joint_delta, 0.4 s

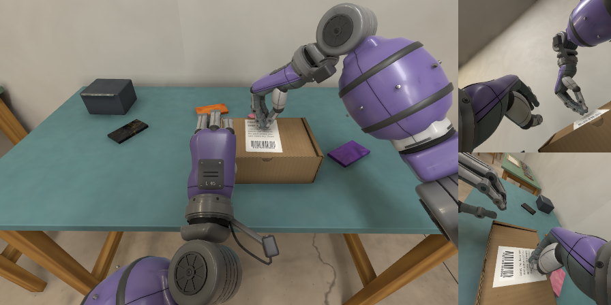R joints 95 25 -37 85 68 -89 -17, 601 -81 104, 0 -1 -100, 53 85 0, 0, tips 15 45 123, 21 52 125, 5 49 124, -12 51 122. L joints 51 19 -58 129 -68 -66 65, 505 11 144, 95 0 -31, -31 0 -95, 18, tips 15 -30 124, 21 -63 125, 5 -63 125, -12 -64 122. Torso joints 358. Base. Head 0 42. Camera 190 0 384, 74 0 -67, 0 -100 0

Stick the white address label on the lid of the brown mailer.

R490502500507498504501500t501510496i499492497m500497499r500500500 L495522516518515505500501t500500500i500501500m500501500r500500500
